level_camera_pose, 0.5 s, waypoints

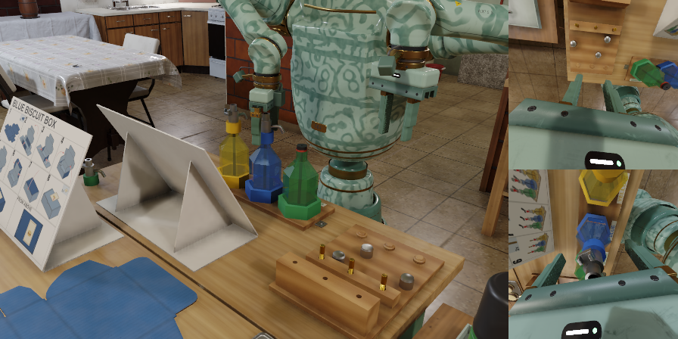R 31 397 1096, -1 100 0, 39 1 92, 110. L 264 283 798, -2 100 0, -62 -1 78, 39. Base. Camera 590, 0 42 91, 100 -1 0
R508599524499600500539501592110 L566571450498600500438499578039 B500500500

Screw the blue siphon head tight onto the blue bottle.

R508600524499600499439500579110
